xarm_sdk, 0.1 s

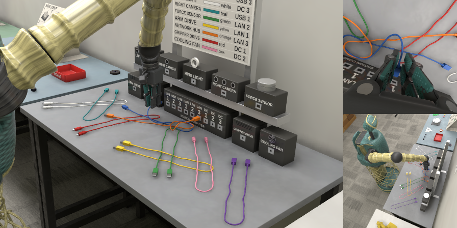R 778 -42 81, 9 1 -100, -7 100 0, 15. Camera -379 -1265 751, 66 64 -39, 70 -71 1
arm.set_servo_cartesian([778.1, -42.3, 80.8, 179.7, 5.1, -176.2])
arm.set_gripper_position(114)

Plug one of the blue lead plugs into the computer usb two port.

arm.set_servo_cartesian([780.2, -55.0, 64.5, 180.3, 5.3, -184.6])
arm.set_gripper_position(2)
